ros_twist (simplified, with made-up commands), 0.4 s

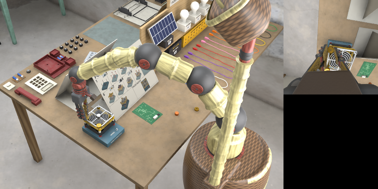R 732 217 936, 0 0 -100, 20 -98 0, 22. Base. Camera -290 1011 2323, 44 -56 -70, -78 -62 0

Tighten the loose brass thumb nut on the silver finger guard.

twist: {linear: {x: 0.000, y: -0.002, z: 0.000}, angular: {x: -0.02, y: 0.00, z: -1.98}}
gripper: {position: 0.009}
cmd_vel: {linear: {x: 0.000, y: 0.000}, angular: {z: 0.000}}
